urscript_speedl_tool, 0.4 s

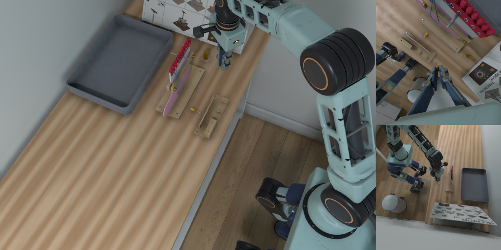R 88 886 657, 0 100 0, -48 0 88, 7. Base. Camera 1825, -2 89 45, 100 3 0

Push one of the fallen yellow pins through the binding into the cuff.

speedl(in_tool([0.014, 0.008, -0.063, 0.01, 0.00, 1.39]), a=5)
rq_move(255)
set_base([0.000, 0.000, 0.000])
